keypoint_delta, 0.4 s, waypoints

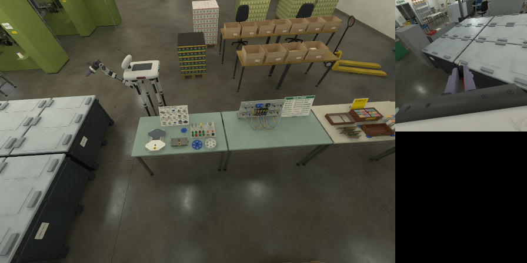R -1504 1107 1765, -68 38 -63, -68 1 74, 13. Base. Camera 1783, -3 81 59, 100 4 0

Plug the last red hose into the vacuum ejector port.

R499500500492501509509501491 B505501501
